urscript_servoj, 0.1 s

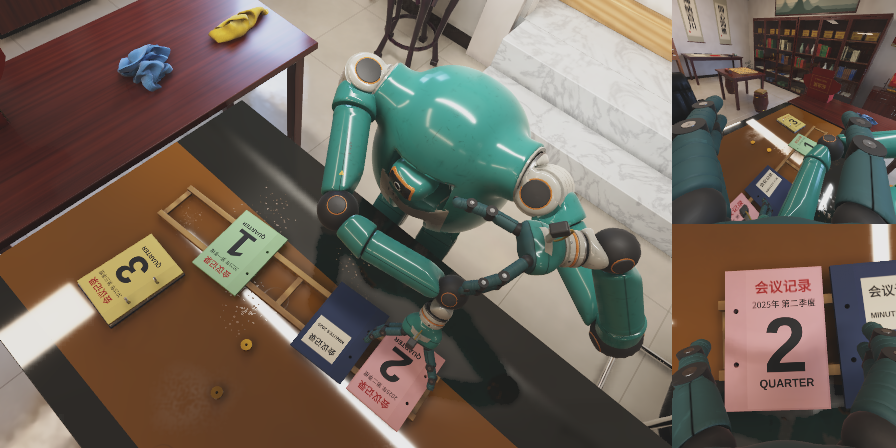R joints 97 -3 -75 74 -140 93 7, 458 204 828, 53 -1 -85, -2 -100 0, 126, tips 0 -89 137, 12 87 138, -12 88 138. L joints 50 66 31 136 -81 62 -70, 389 174 1281, 58 -81 -7, -81 -58 6, 126, tips 0 75 145, 12 -74 147, -12 -74 147. Torso joints 435. Base. Camera 819 171 1904, -45 -24 -86, -60 79 9
servoj([1.6842, -0.0519, -1.3104, 1.2980, -2.4429, 1.6221, 0.1247]) # right
rq_move(0) # right
set_thumb([0.000, -0.089, 0.137]) # right
set_index([0.012, 0.087, 0.138]) # right
set_middle([-0.012, 0.088, 0.138]) # right
servoj([0.8697, 1.1555, 0.5363, 2.3740, -1.4171, 1.0870, -1.2219]) # left
rq_move(0) # left
set_thumb([0.000, 0.075, 0.145]) # left
set_index([0.012, -0.074, 0.147]) # left
set_middle([-0.012, -0.074, 0.147]) # left
set_torso([0.435])
set_base([0.000, 0.000, 0.0000])

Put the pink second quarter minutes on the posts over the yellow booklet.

servoj([1.6840, -0.0505, -1.3105, 1.3022, -2.4434, 1.6238, 0.1266]) # right
set_middle([-0.012, 0.088, 0.137]) # right
servoj([0.8709, 1.1568, 0.5366, 2.3762, -1.4178, 1.0866, -1.2185]) # left
set_base([0.001, 0.010, -0.0041])
